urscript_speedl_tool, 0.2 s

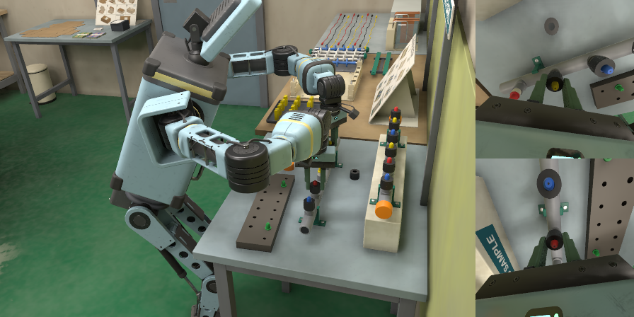R 168 751 1129, 0 100 0, -98 0 19, 30. L 253 750 1369, 0 100 0, -79 0 -61, 30. Base. Camera 855, -4 49 87, 100 8 0

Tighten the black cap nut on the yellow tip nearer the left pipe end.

speedl(in_tool([-0.001, 0.002, 0.001, 0.00, -0.01, 2.19]), a=5) # right
rq_move(203) # right
speedl(in_tool([-0.002, 0.001, 0.001, 0.01, 0.01, 2.19]), a=5) # left
rq_move(203) # left
set_base([0.000, 0.000, 0.00])
